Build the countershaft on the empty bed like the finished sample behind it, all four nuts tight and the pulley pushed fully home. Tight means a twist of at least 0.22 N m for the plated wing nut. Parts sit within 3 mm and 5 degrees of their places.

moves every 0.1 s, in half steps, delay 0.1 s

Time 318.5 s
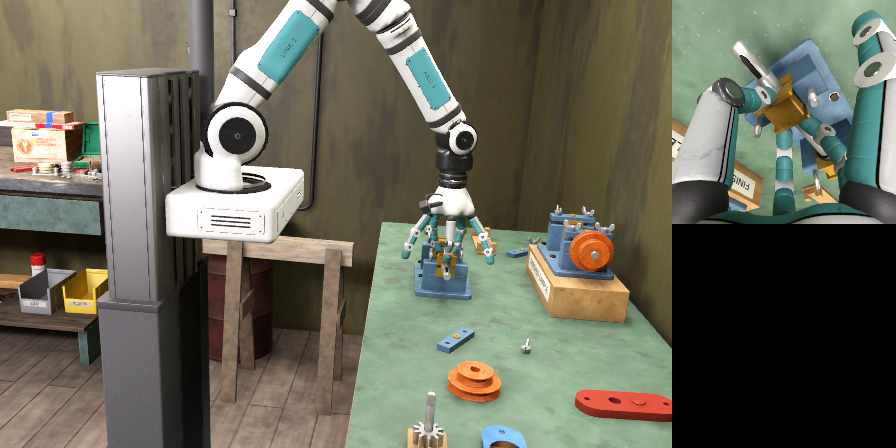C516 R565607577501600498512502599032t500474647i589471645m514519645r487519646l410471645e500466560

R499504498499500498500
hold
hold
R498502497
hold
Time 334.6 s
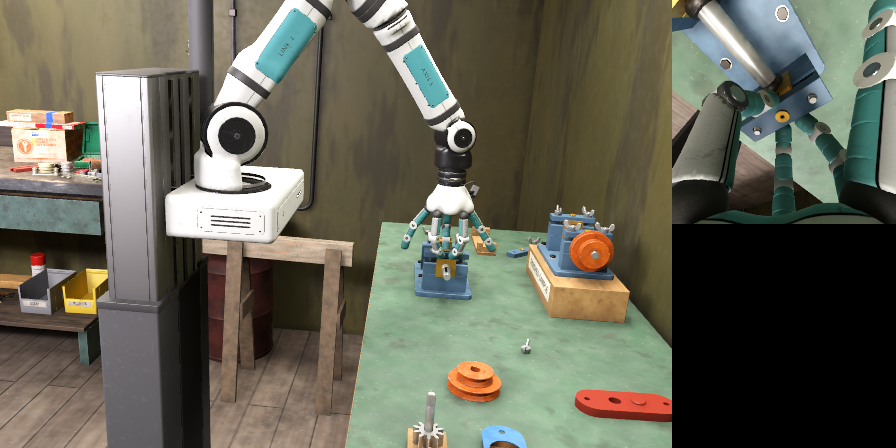C516 R564605576502600499488499401023t500479646i599468640m512515647r488515646l411471645e498465559

R498498497
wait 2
R499496498
R499492498
R499488498
R498488497
hold
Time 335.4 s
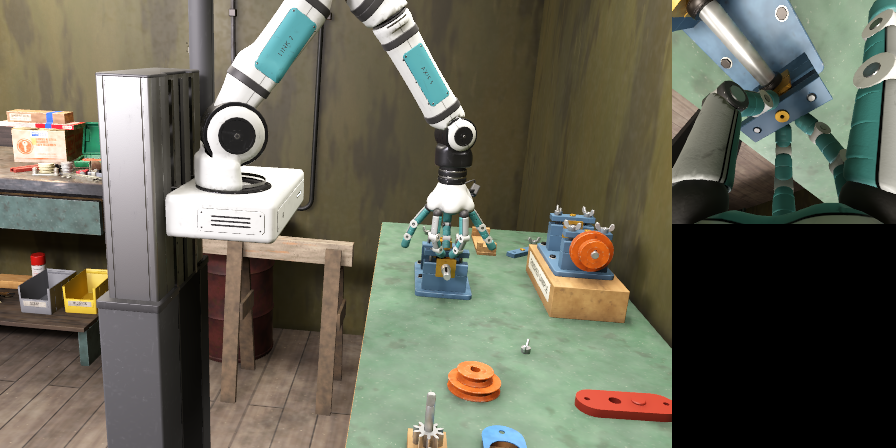C516 R564603576502600499489500401024t500479646i599468640m512515647r488515646l411471645e498464559

hold
R499496498
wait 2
R499500498501502502500
R499504498
R499506498501502502500m501490496
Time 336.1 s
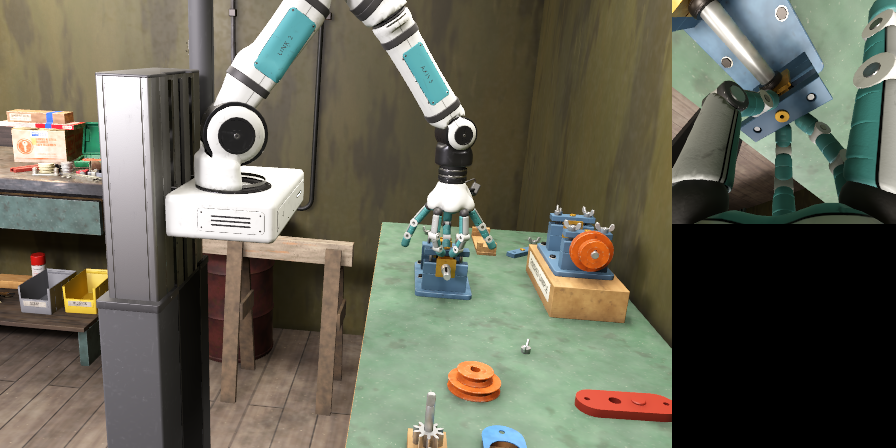C516 R564603576501600500488500401024t500479646i599468640m512515646r488515646l411471645e498464559

R497506499
hold
hold
R498500497t500511494m499493497r500494498
Rt500504498m500497499r500498499
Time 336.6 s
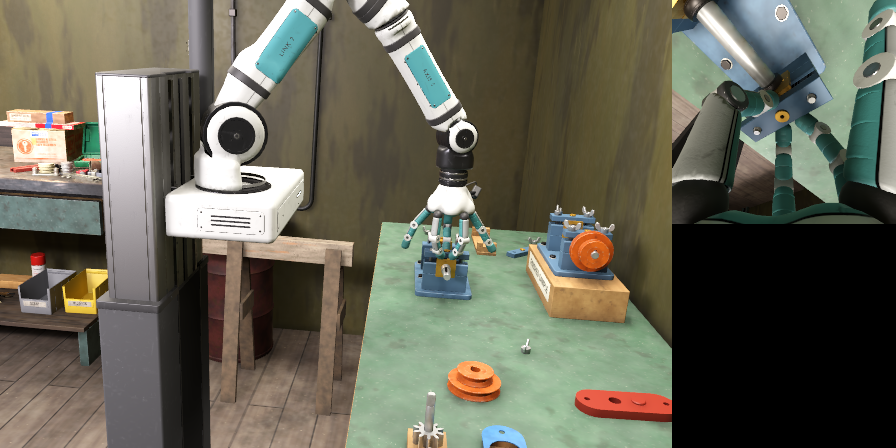C516 R564605576500600500487500401023t500479646i599468640m512515646r488515646l411471645e499465559

Rt500499500m501500500r500501500
Rm501501500r499501500
Rr499501500
Rt500500499m502502500r498501500
Rt500498499m503503500r497503500
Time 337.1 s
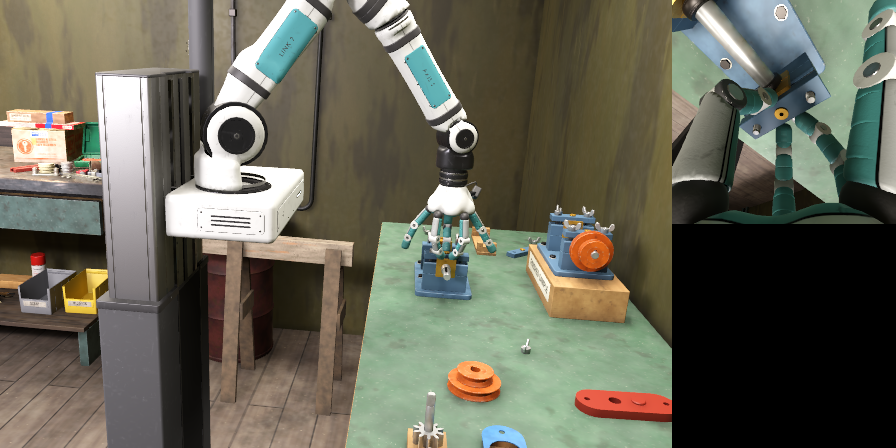C516 R564605575500600500487500401026t500476647i599468640m512516646r488516646l411471645e499465559

Rt500496500m504505501r496505501
Rt500497500m504505501r496505501
Rt500499500r497505501
Rt500501500i504499497m502503500l492498496
Ri507498495m500501500r500501500l485495491
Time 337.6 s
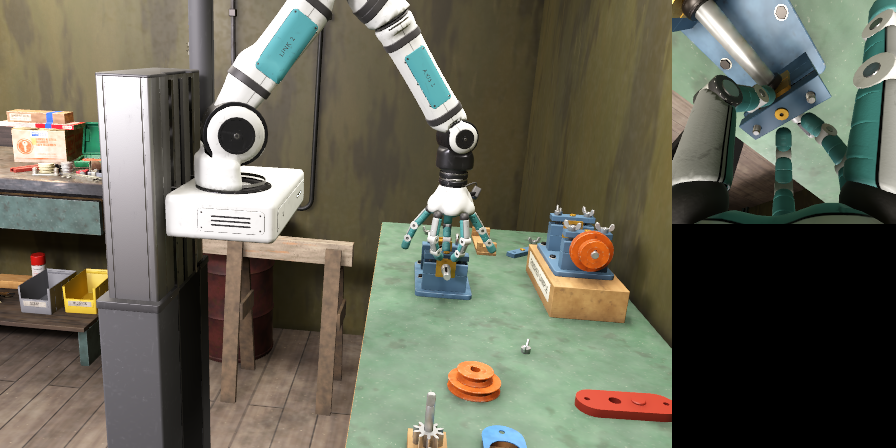C516 R564605575500600500487500401037t500473646i600468640m516521647r484522647l410471645e499465559

R497496499i507498494l484495490
R497490499i507498494l486495490
R499482498t500501500i508497493m499499500r501498500l489497491
R498470494502498492500t500504500m497496500r503496500l493498494
R500460488504496481500t500500501m499500500r500499500
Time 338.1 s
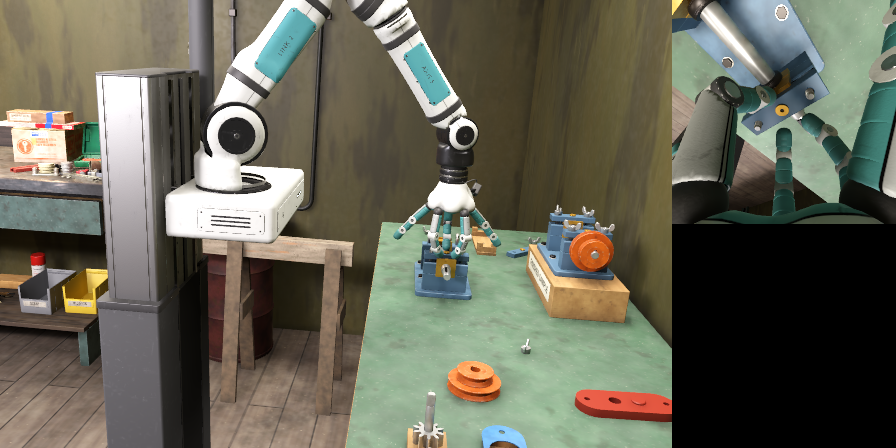C516 R564602576501600500487500401036t500474646i611464631m516521647r484521647l390464631e498464559

R505466471505486463500t500503499m497497499r502497499l500499500
R514482448503474450500t500501500m499499500r501499500l499500499
R521492426494464451500t500502499m499498499r501499499
R530498411483460459500t500506498i498501502m497496498r503496498l503501502
R538500401473456470500t500510495i495502505m495493496r506492496l506502505
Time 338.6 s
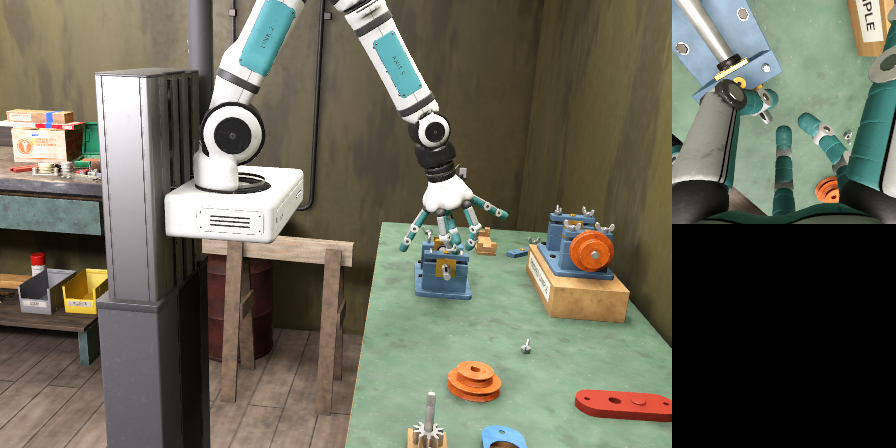C516 R569596562537593504511500401029t500477646i613463629m513518646r486518646l387464629e485457552

R543500393466452481500t500510495i493502506m495493496r506492496l506502505
R543502393466454491500t500496503i502499498m502502502r498502502l497499498
R538504401468458502500t500495503i504499496m502503502r498503502l496499497
R536506405469460508500t500493504m503505503r496505503l496498496
R535518410477462515500
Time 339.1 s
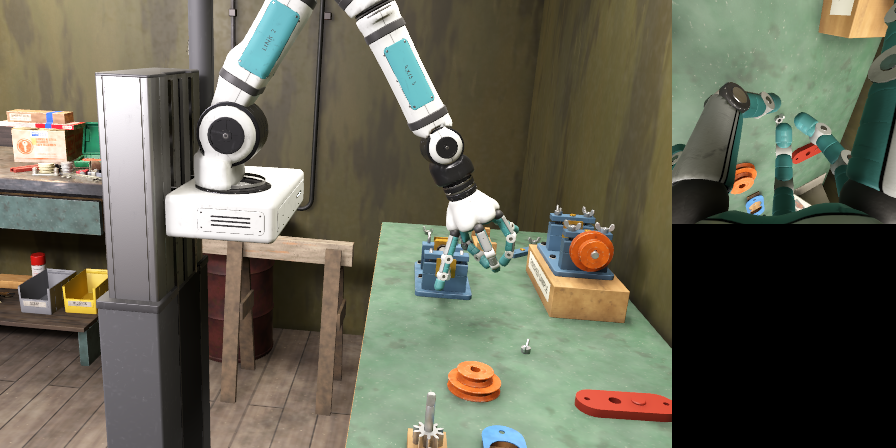C516 R581598536546589495549470418022t500481645i611464631m512516645r489515645l388464630e491460545

R531532415482464524500
R533540419483462528500l499500499
R532546424489464538500
R528550434498468549500
R520538454503478546500
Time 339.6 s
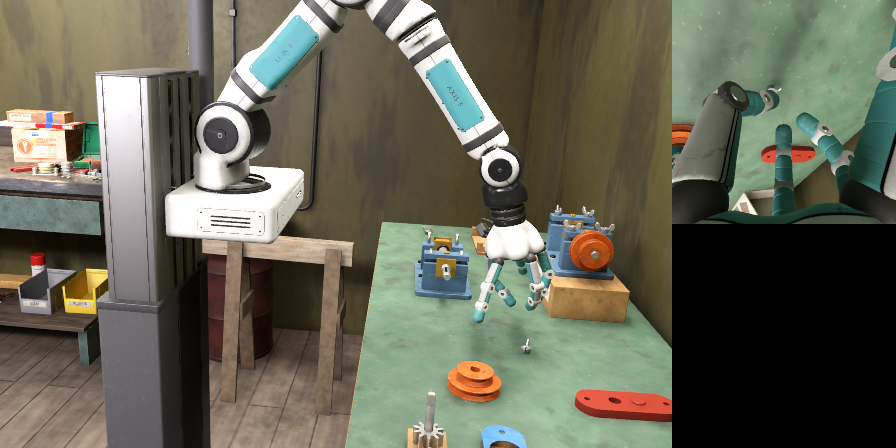C516 R590609514521598496581480445026t500479646i613464629m512518646r487517646l388463629e507471534

R509520477506488534500
R502504492505496518500
hold
hold
hold
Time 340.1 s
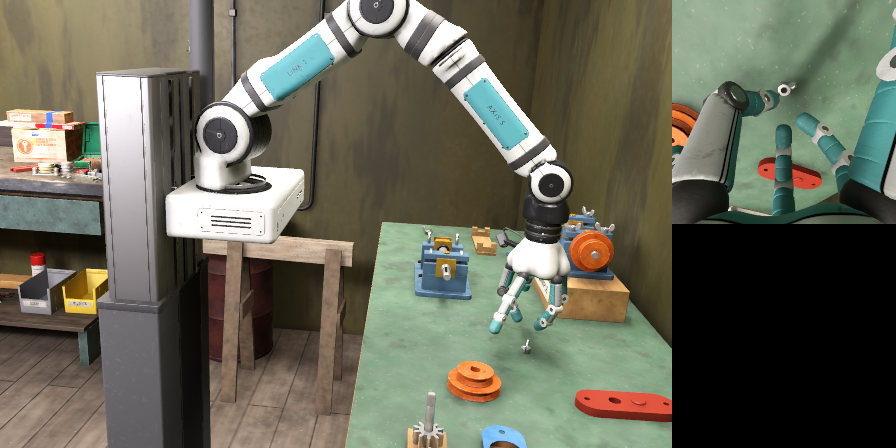C516 R591613509499600500588501452027t500479646i613464629m512518646r487517646l387463629e518482529

R498500501
hold
hold
R498500501
hold
hold
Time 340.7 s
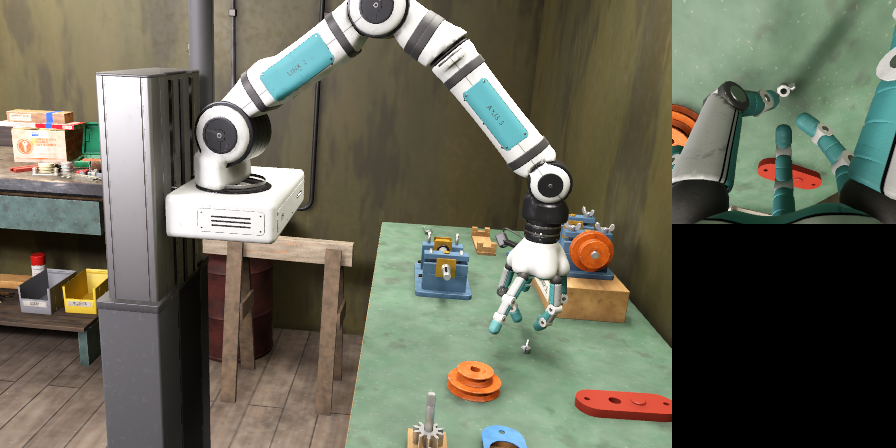C516 R591613510500600500588500452027t500479646i613464629m512518646r487517646l387463629e518483529

R497498499
hold
R497500499
R496504498
R496516498500498500500
R497534499
R497544499
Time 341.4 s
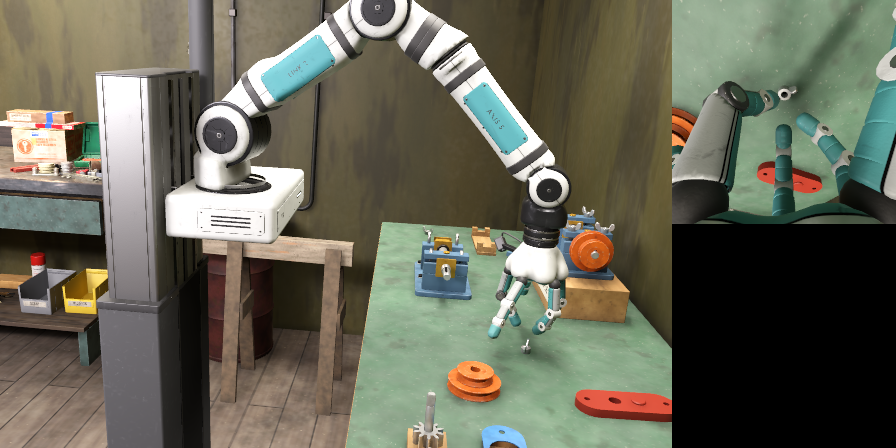C516 R591616510500600500588500453027t500479646i613464629m512518646r487517646l387463629e519483529

R499546498
R499540498
R497524499
R497510499
hold
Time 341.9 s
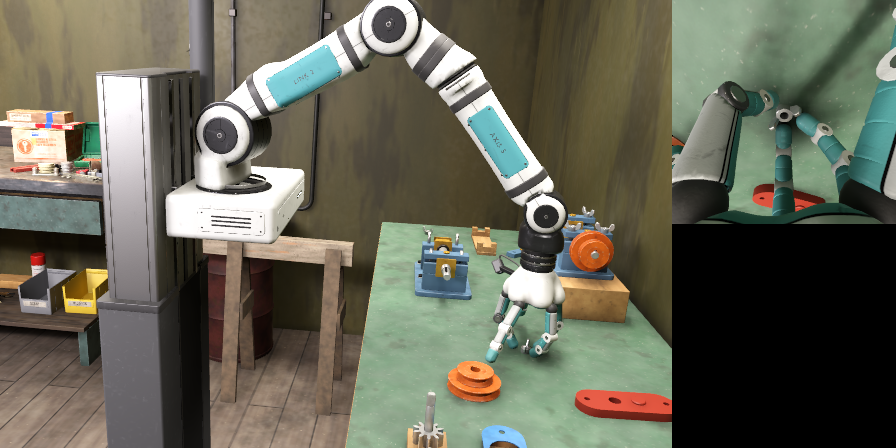C516 R591626509500600500588501453027t500479646i613464629m512518646r487517646l387463629e523490528

Rt500499500
Rt500502500m499498500r502499500
Rt500504500m498497500r503497500
hold
Rt500504500m498497500r502497500
Rt500504500m498497500r502497500
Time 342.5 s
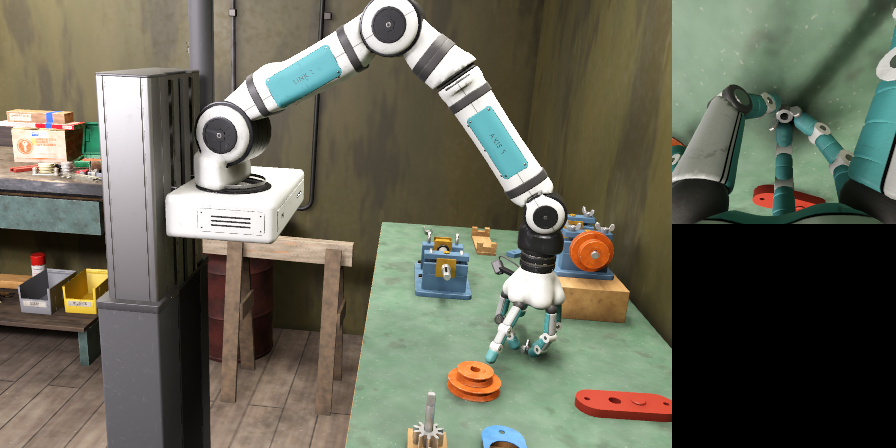C516 R591627509500600500588500453020t500482646i613464629m511515646r490515646l387463629e523490528

Rt500504500m498497500r502497500
Rt500504500m498497500r502497500
Rt500499500m497496500r501498500
Rt500502499m499498499r501498499l500500501
Rt500506496i496501503m498497497r503496497l503501503
Rt500510495i494502505m497495496r504495496l506502505
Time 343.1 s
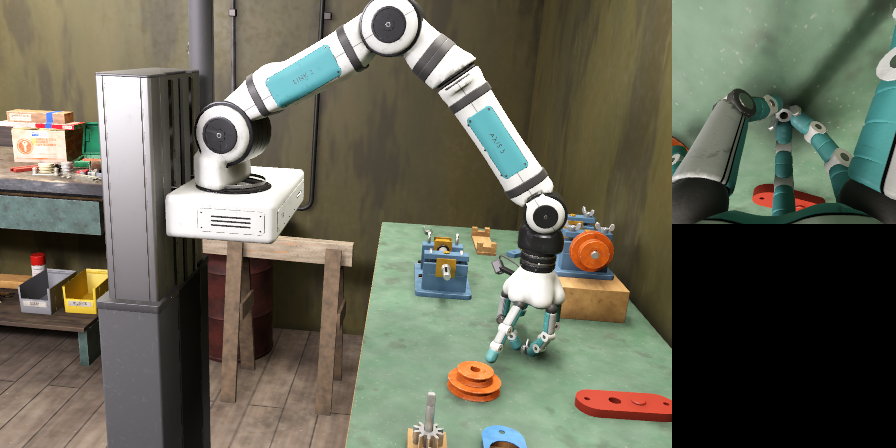C516 R591626509500600500588500453014t500484647i613464629m509512647r491512647l387463629e523490528

Ri494502505l506502505
Ri494502505l506502505
Ri494502505r503495497l506502505
Ri494502504l506502505
Ri494502504l506502504
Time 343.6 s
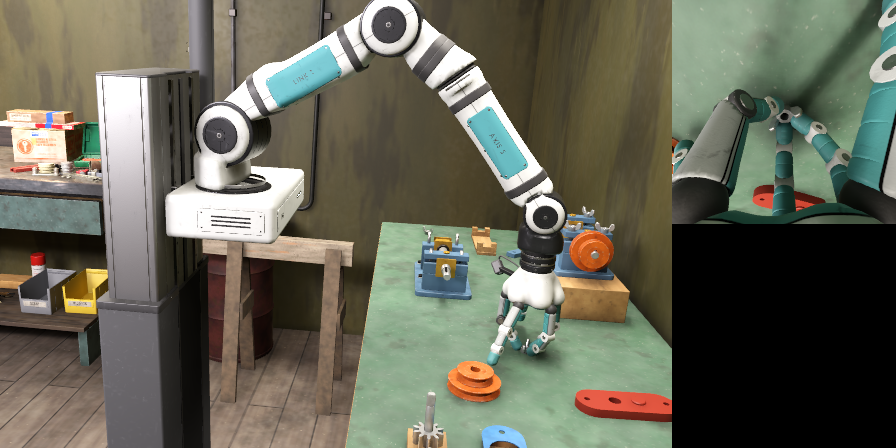C516 R591627510500600500588500453012t500486646i604466636m509512646r492512646l395466636e523490528

Ri493502504l506502504
R499498498i493502504l507502504
R499494498i494502504l507502504
R498482501498500497500i495502503l506502503
R495464503496498491500i495502503l505502503
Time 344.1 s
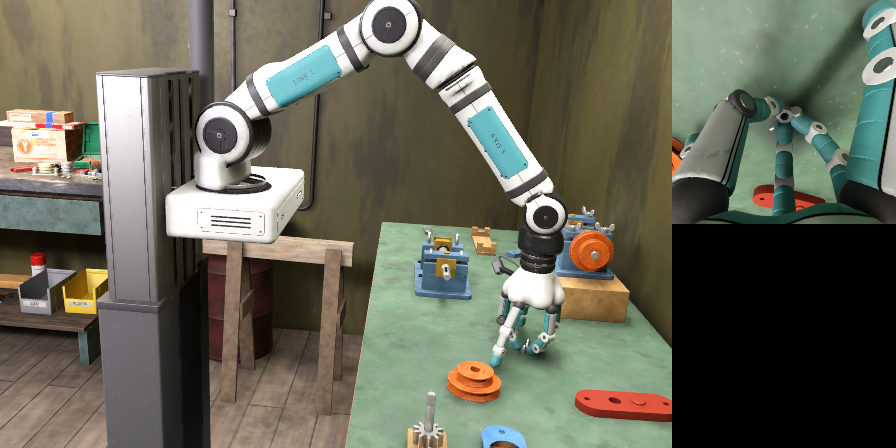C516 R591626509500600500588500453012t500486646i595469642m509512646r492512646l405469642e523490528

R493444512495490482500
R489424527491478468500
R480412546486462461500
R474410570479444461500
R470420586476430468500
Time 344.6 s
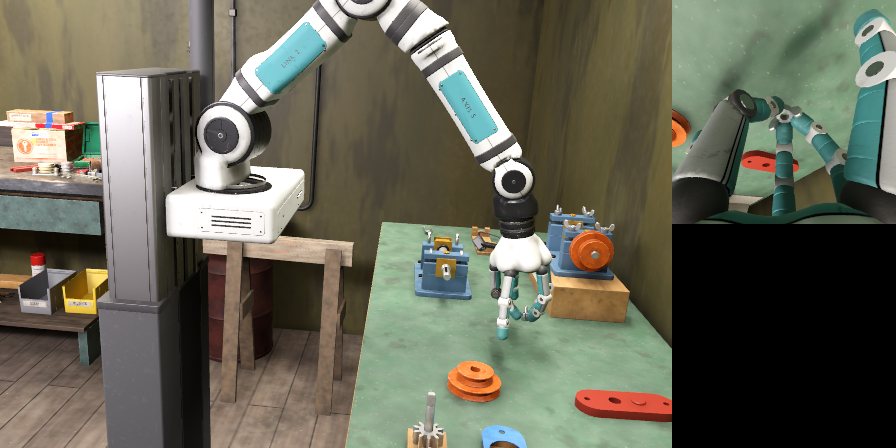C516 R589610515523597495592477469012t500486646i590471645m509512646r492512646l410471645e509473534

R469438595473422477500
R470458596472420487500
R469476599473420496500
R470490601472420501500
R470496601474420508500
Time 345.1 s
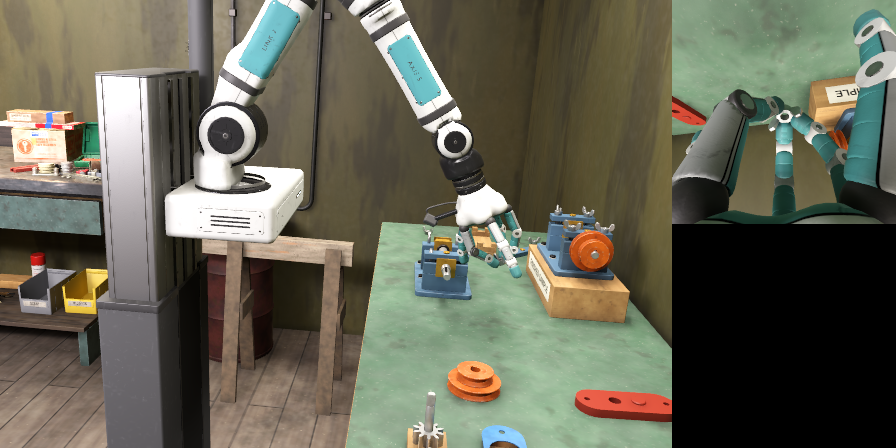C516 R582595542545590498581461545012t500486646i590471645m509512646r492512646l410471645e490459546

R472498600475420516500
R474496596477422527500
R476502585481428536500
R484510568485442543500
R489516545489460541500
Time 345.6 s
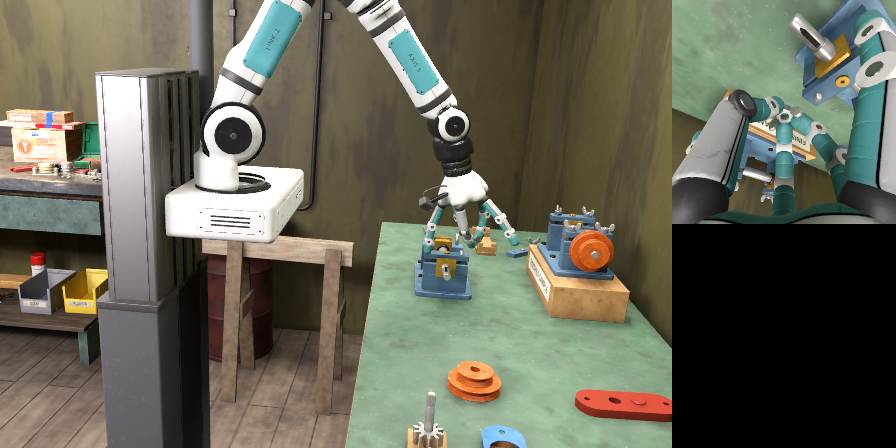C516 R575595569525597504530489595012t500486646i590471645m509512646r492512646l410471645e490460554

R494516523493478533500
R498510508495492522500
R498504501
R496500498501500502500
hold
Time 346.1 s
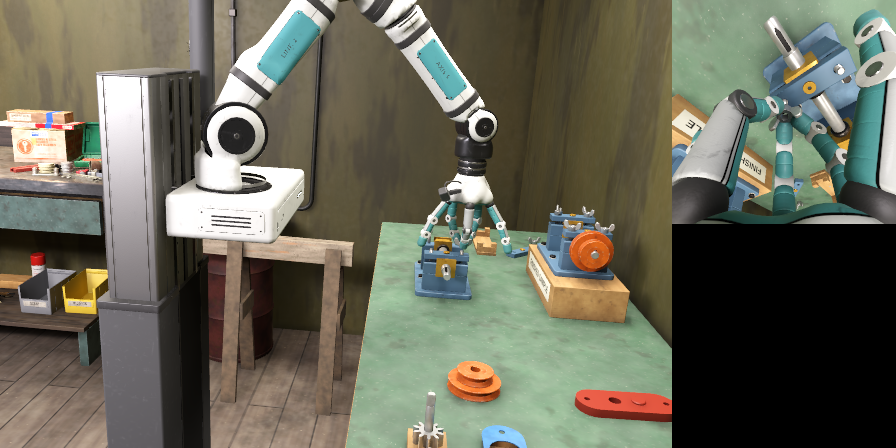C516 R573599576499600499511501599012t500486646i590471645m509512646r492512646l410471645e501466559

R499498498
hold
hold
R499496496
hold
hold
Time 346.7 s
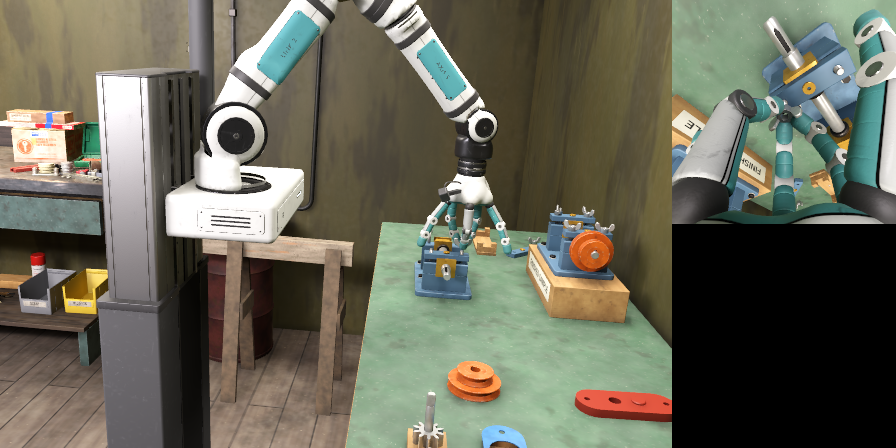C516 R573599575498600500511500599012t500486646i590471645m509512646r492512646l410471645e501466558

hold
R497500499499500498500i499500500m497494497r502494497
R497504499501500497500
R497510499
R496514498
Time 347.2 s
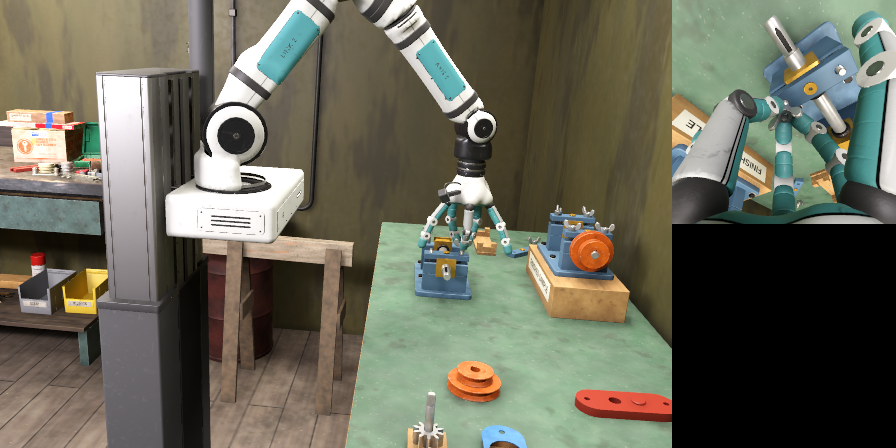C516 R573599575500600500511500599012t500486646i589471645m509512646r491511646l410471645e501466558

R497512499
R497506499
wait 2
Rt500506497m498495497r502497498
Rt500502499m499498499r501499499
Rt500499500m500501500r500501500
hold
Rt500499500m501501500r499501500
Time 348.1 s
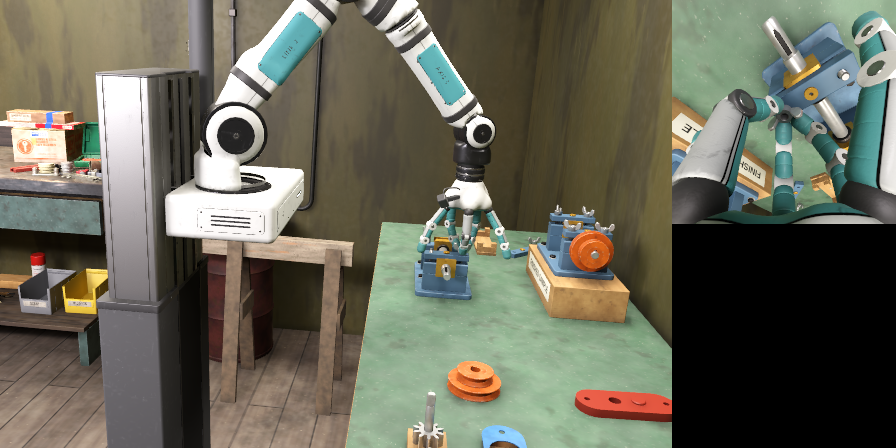C516 R573602575500600500511500599013t500485646i589471645m509513646r491512646l410471645e502467559

Rm501501500
Rt500497500m502503500r498502500
Rt500492499i508497496m504505500r496506500l493498496
Rt500489500i516495491m506508501r494509501l487496492
Ri516495491m505506501r495507501l487496492
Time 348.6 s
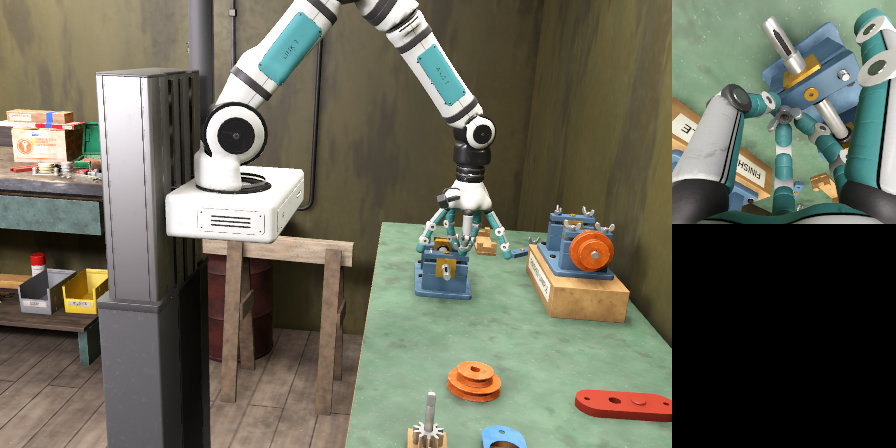C516 R573602575500600500511500599024t500479646i593470643m511517646r488516646l407470643e502467559

Ri514495490l487496491
Ri509497492l489496491
Rl492497493
hold
R499496498
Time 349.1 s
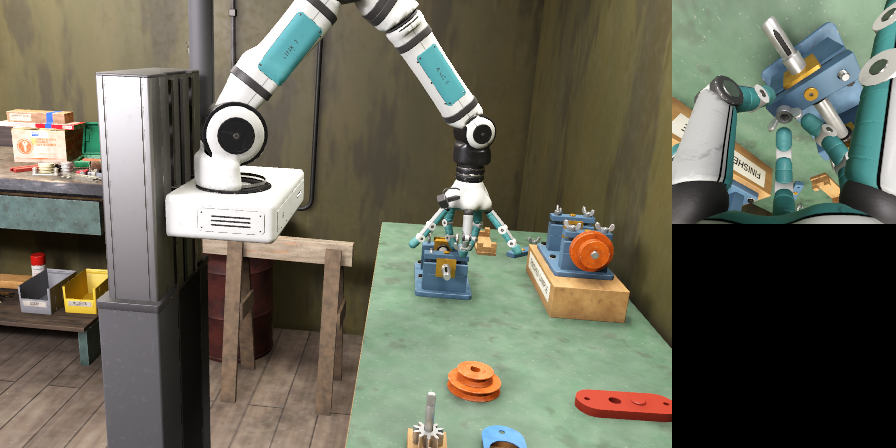C516 R573602575500600500511500599037t500473646i608465634m515522647r484521647l389464631e502467559

R497490499499500498500
R494488502l499500499
R481492515
R470496531
R480498542i504499496
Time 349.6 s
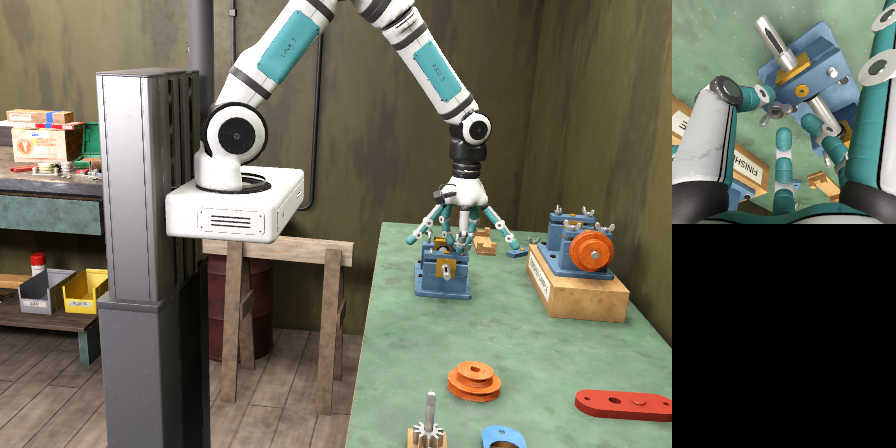C516 R570600578500600500511500599037t500473646i607465634m516522647r484521647l388464629e500466559

R497498543
R517498534
R533498521t500503499
R539500501502500499500t500504499
R538498482t500503499
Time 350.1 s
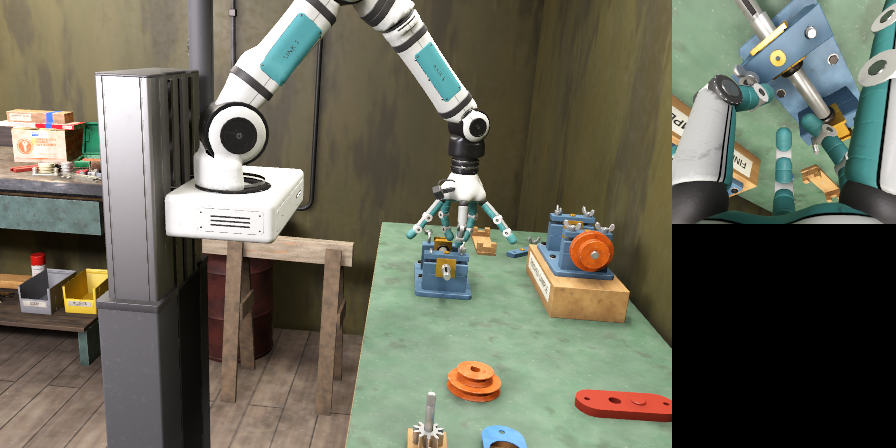C516 R573600587500600499512501599038t500472647i607465634m516522647r484521647l387464629e502468564

R525498465
R507500455
R483500459
R465500468t500496502
R457498490t500495503
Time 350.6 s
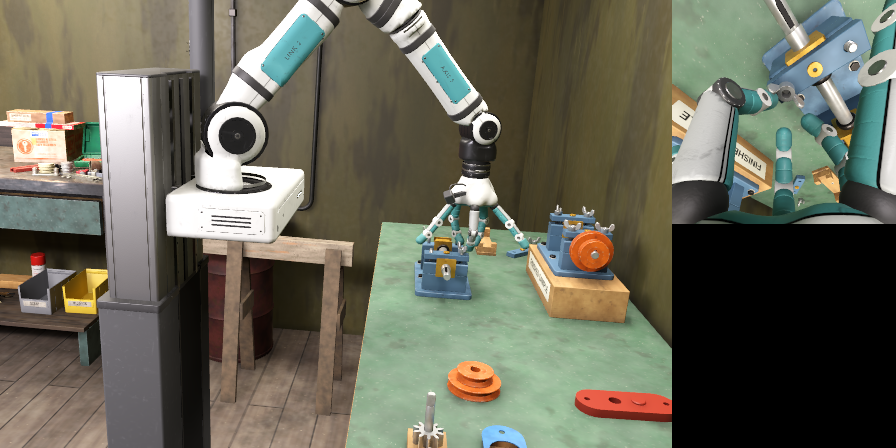C516 R576600579501600500511500599035t500477645i607465634m516522647r484521647l387464629e504468560

R456498510
R469498530t500497501
R486500540
R508500538
R529498529t500504498
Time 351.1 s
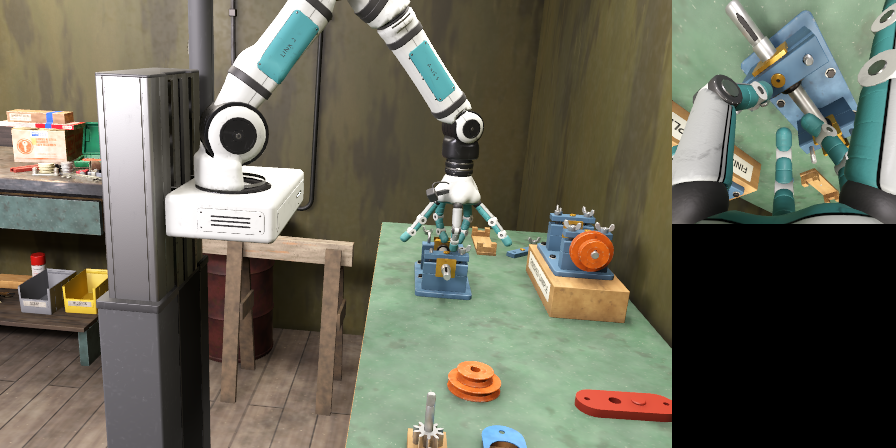C516 R569601584501600500511500599040t500468648i607465634m516522647r484521647l387464629e499466562

R540498510t500505498
R544498490t500506498
R531498470
R516498459
R492500455
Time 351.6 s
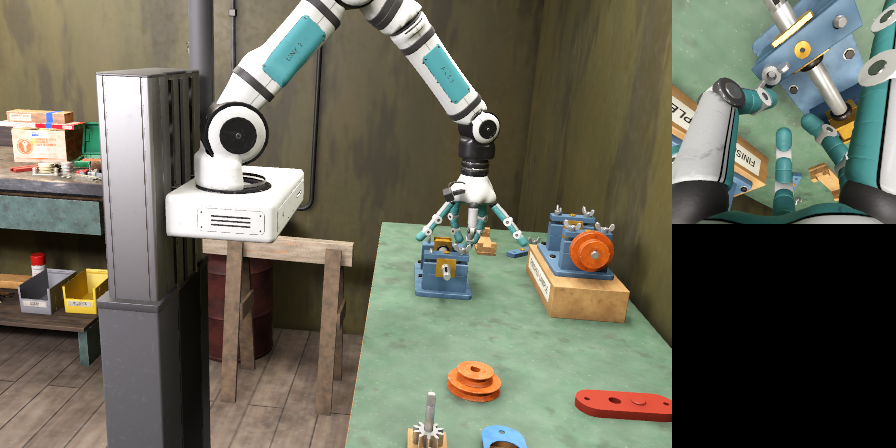C516 R578601584500600500512500599034t500477645i607465634m516522647r484521647l387464629e504470563

R473500463t500496501
R457498482t500495502
R453498502t500495502
R465498523t500496501
R479500538
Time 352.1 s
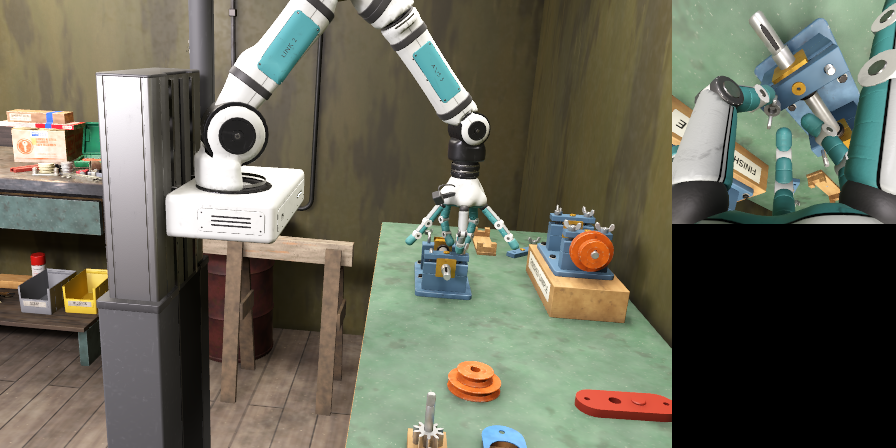C516 R570601579501600500512500599038t500471647i607465634m516522647r484521647l387464629e500466560

R502500539
R520498535t500503499
R535498518t500505499
R542498499t500506499
R537498476t500504499
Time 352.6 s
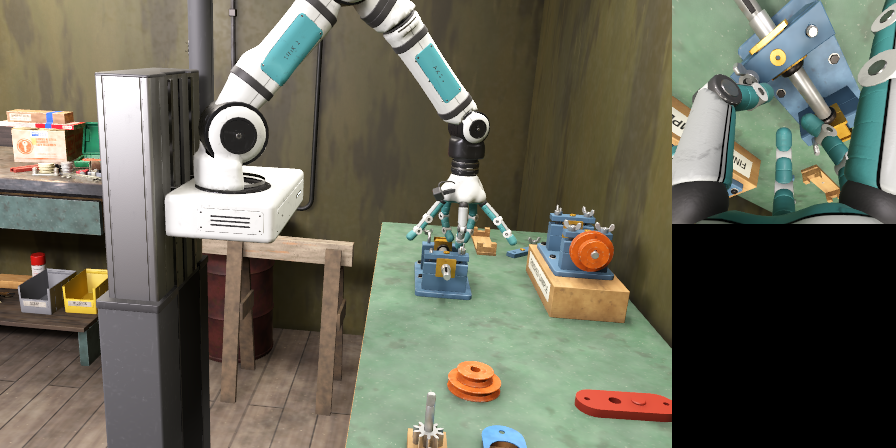C516 R574601587500600500512500599038t500471647i607465634m516522647r484521647l387464629e502468564

R524498460
R499498455
R478498459t500497501
R462500475t500496502
R455500493t500495502
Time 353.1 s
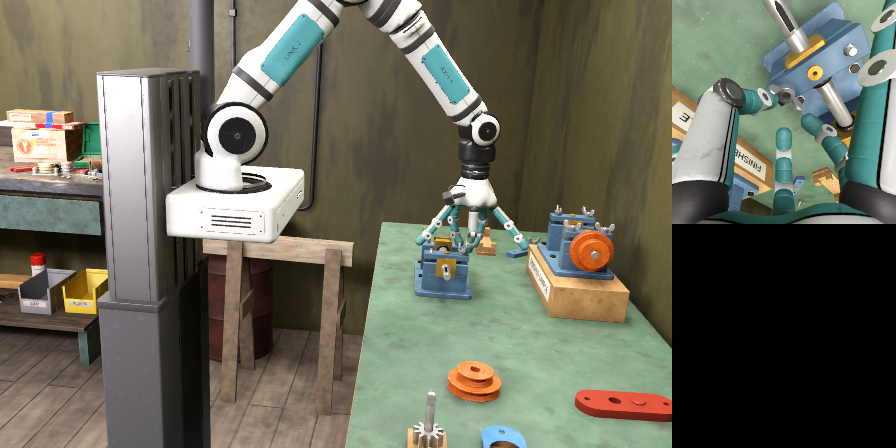C516 R575601578501600500511500599035t500476645i607465634m516522647r484521647l387464629e504468560

R460498516
R471498533t500497501
R493500540
R514500536t500502499
R531498522t500504498
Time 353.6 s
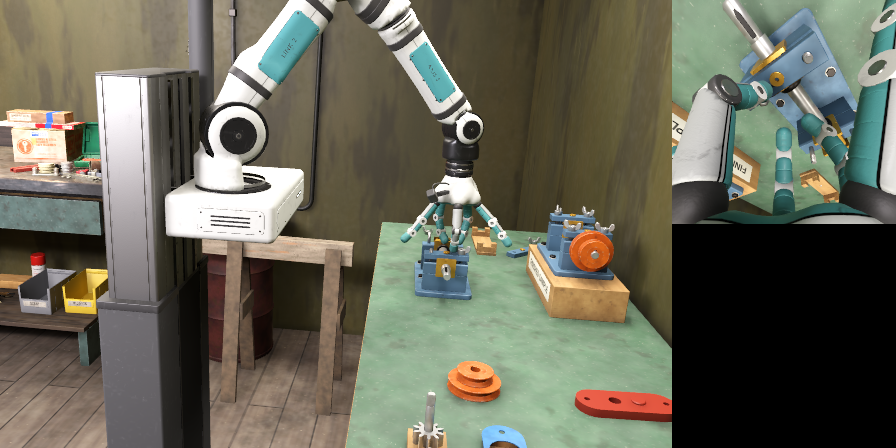C516 R569601585501600500511500599040t500468648i607465634m516522647r484521647l387464629e500466562

R540498507t500505498
R543496486t500505498
R530498466i504498496
R508498454
R488500456t500497501
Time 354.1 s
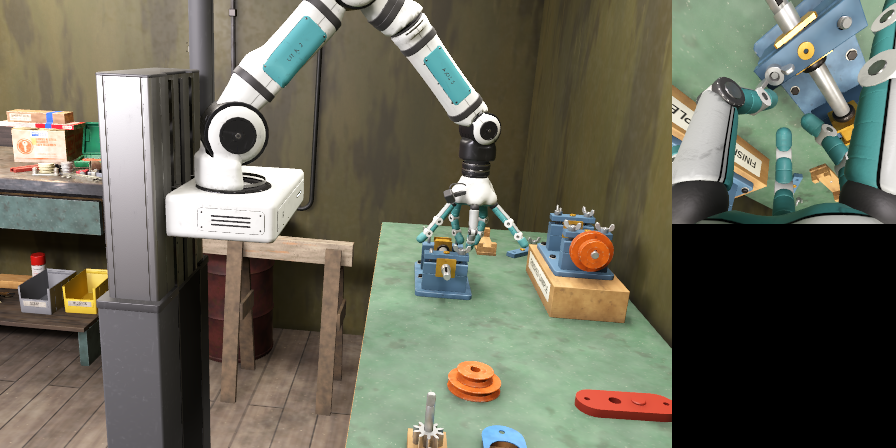C516 R578601583500600500512500599034t500477645i607465634m516522647r484521647l387464629e505470563

R468500469t500496502
R455498486t500495503
R458498508t500495502
R467498526
R486498533
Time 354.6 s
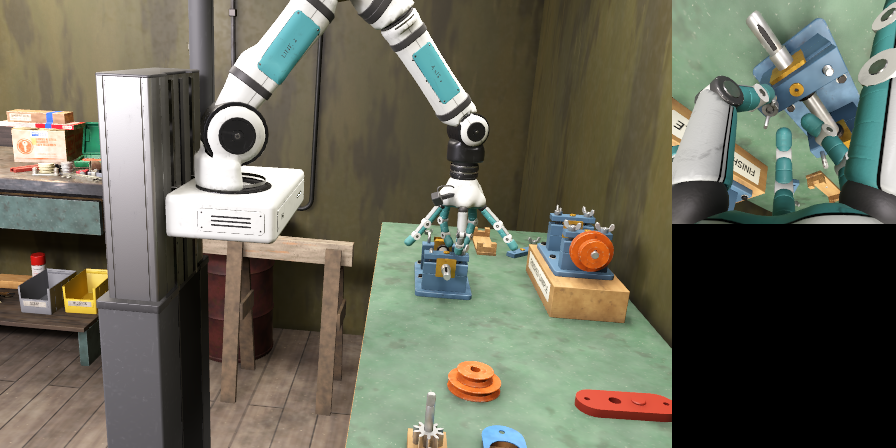C516 R570601579501600500511500599039t500471648i608465634m516522647r484521647l387464629e500466560

R502498529
R506498517t500504499
R503498505t500505499
Rt500506498
Rt500507498
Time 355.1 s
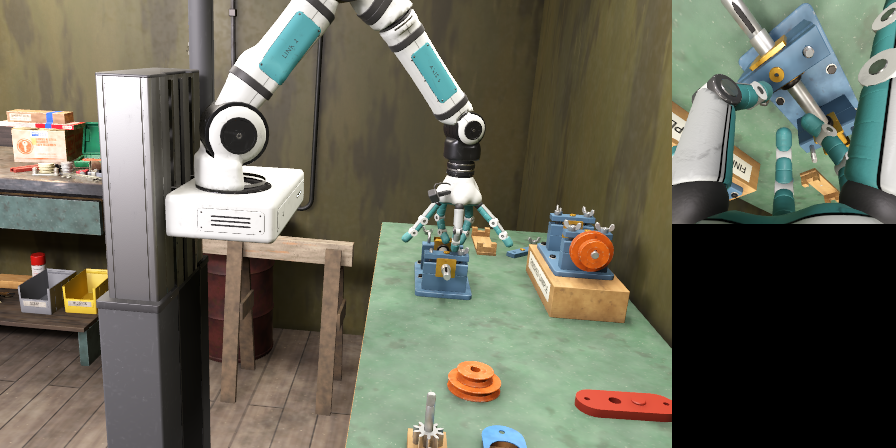C516 R570601585500600500512500599040t500469648i608465634m516522647r484521647l387464629e500467563

hold
Rt500507498
Rt500506498
hold
Rt500505498
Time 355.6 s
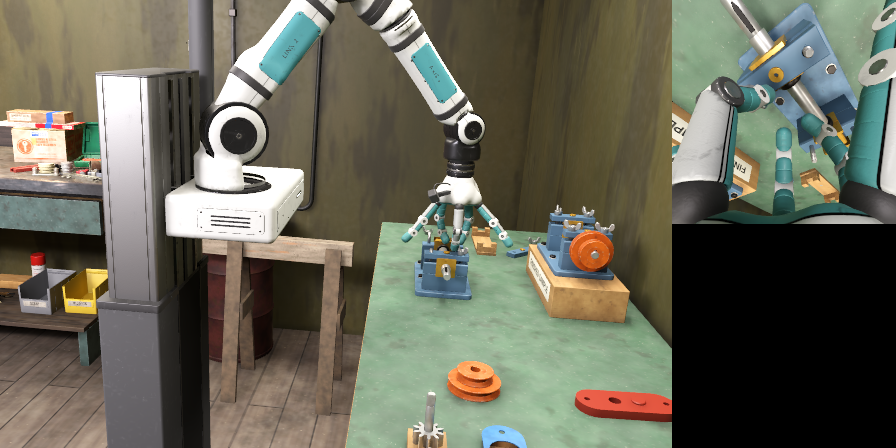C516 R570602585500600500512500599037t500473647i608465634m516522647r484521647l387464629e501467563

R498496497
R491496494t500504498
R491492494
R494488494t500502499i505499495m499499500
R498478497501500497500t500501500m499498499r501499499
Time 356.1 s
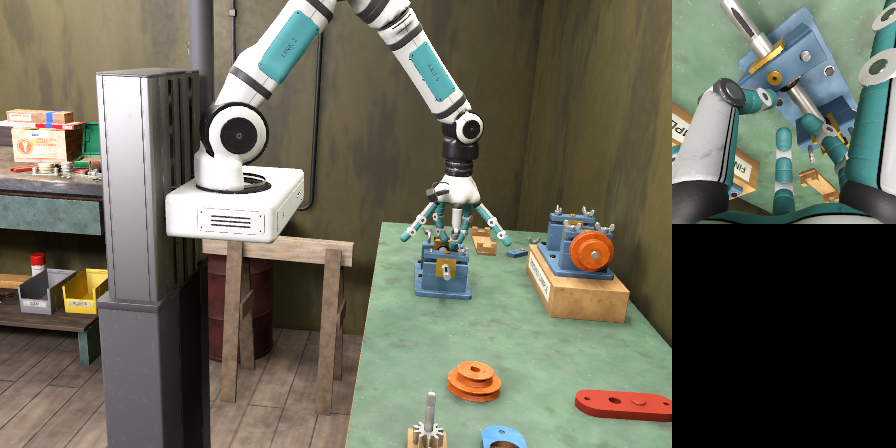C516 R569601584501600500512500599034t500477645i608465634m516522647r484521647l387464629e499466562

R497464499501500494500t500502499i503499497m497495498r503496498l503501503
R498462511506498487500t500498501i505498496m499498499r501499500l500499500
R499474527507496478500i504499496m500501501
R505488552509492477500t500497502m501502501l499499499
R511496579509490480500i503499498
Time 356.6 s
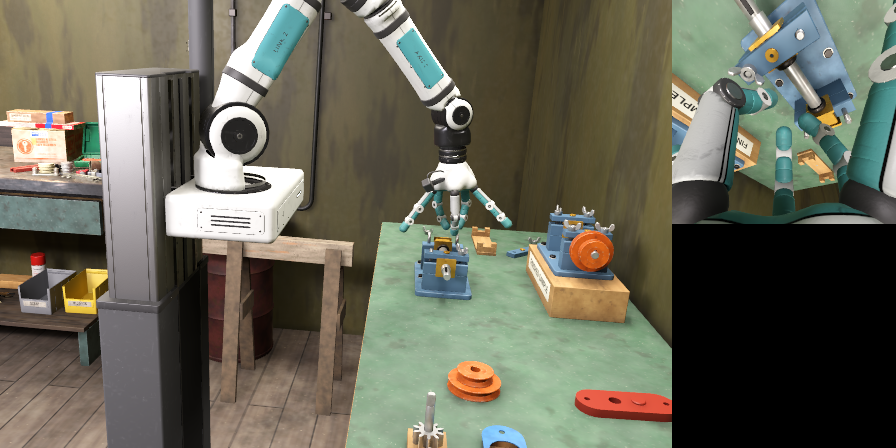C516 R569593589513599504509495599032t500476646i611464631m514519646r485520646l388463629e492462561

R514500598507486486500
R516500609506484494500
R518510612501484502500
R516526609497486507500
R515544593493488514500
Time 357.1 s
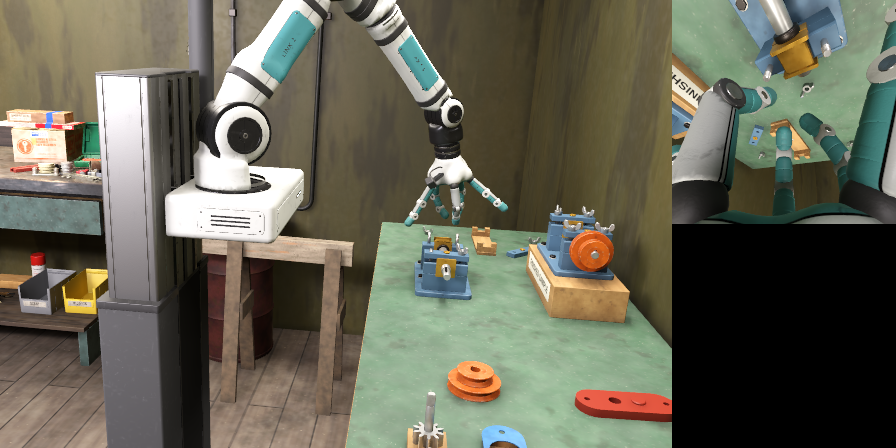C516 R575596618518598510495491599034t500475647i612464630m515520647r485520646l387463629e495466571

R513560571489490519500
R508564545489494519500
R501556521491496515500
R499538506495498510500
R497520499
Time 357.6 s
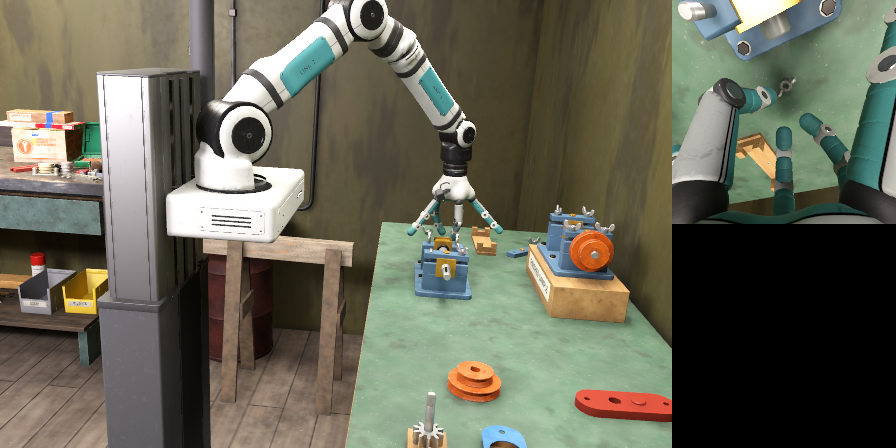C516 R577612632501600500489500599034t500475647i612464630m515520647r485520646l387463629e509484586

R497506499
hold
R499498498
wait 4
R496496498
hold
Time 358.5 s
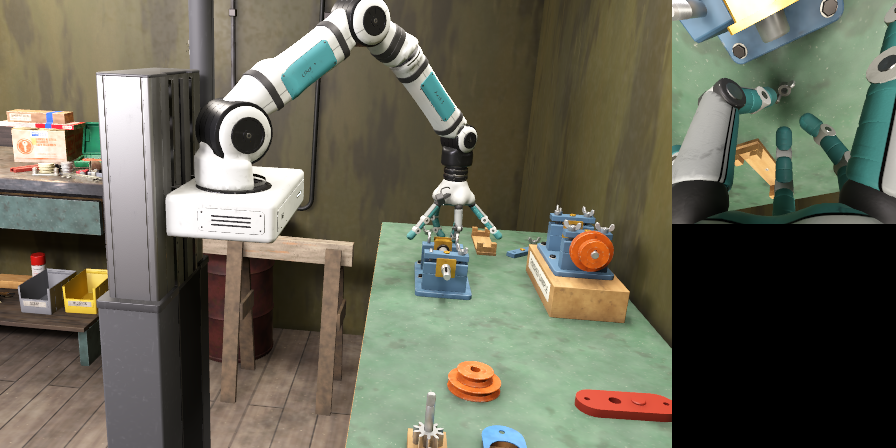C516 R577613632500600500489500599034t500475647i612464630m515520647r485520646l387463629e511486587

hold
hold
R498502497
R496510498498500501500
R496526498
R499540498
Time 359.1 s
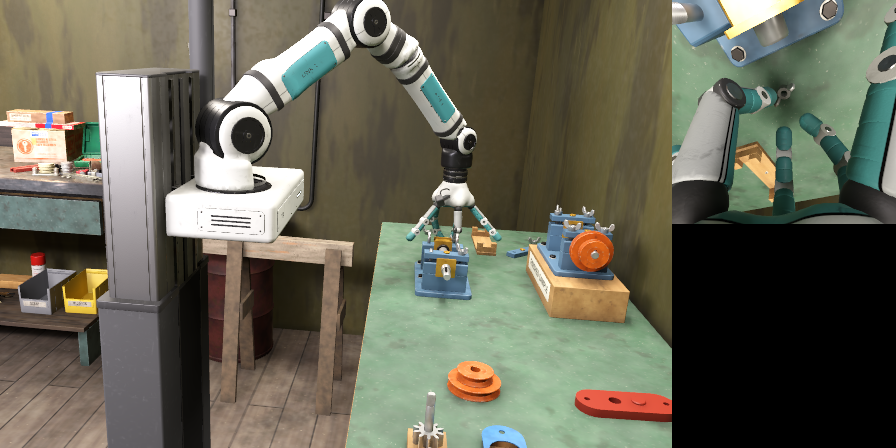C516 R577615632500600500489500599034t500475647i612464630m515520647r485520646l387463629e511487587

R499546498
R499544498
R496532498
R496516498
hold
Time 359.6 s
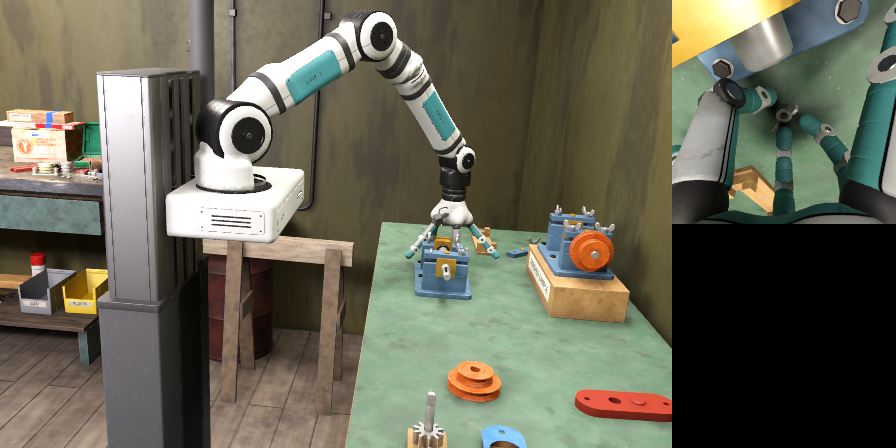C516 R577626632500600499489501599034t500475647i612464630m515520647r485520646l387463629e515494590

hold
Rt500502500m499499500r501499500
Rt500505500m497496500r503496500
Rt500506500
Rt500506500m497496500r503496500
Rt500505500m497496500r503496500
Rt500505500m497496500r503496500
